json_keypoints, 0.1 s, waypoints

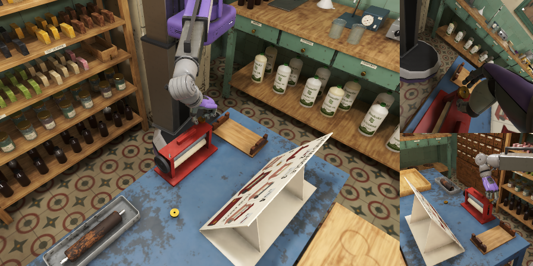R 355 -511 146, 0 -4 -100, 23 97 -4, 37, tips 15 21 122, 24 74 123, 6 74 123, -9 31 79, -18 32 70. Base. Camera 738 -1162 852, -35 60 -72, 85 53 2
{"arm": {"points": [355.4, -505.5, 265.9, 348.6, -538.4, 147.2, 362.0, -482.7, 144.8], "thumb": [15.0, 21.3, 121.5], "index": [23.6, 73.7, 123.0], "middle": [6.4, 73.7, 122.8], "ring": [-9.1, 31.4, 78.6], "little": [-18.4, 32.1, 70.2]}, "base": [0.0, 0.0, 0.000]}

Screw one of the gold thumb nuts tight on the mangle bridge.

{"arm": {"points": [356.1, -506.0, 265.9, 348.9, -538.5, 147.0, 362.2, -482.1, 144.9], "thumb": [15.0, 22.3, 121.5], "index": [23.6, 71.6, 123.0], "middle": [6.4, 71.6, 122.8], "ring": [-9.1, 31.3, 78.2], "little": [-17.9, 32.1, 70.1]}, "base": [0.0, 0.6, 0.000]}
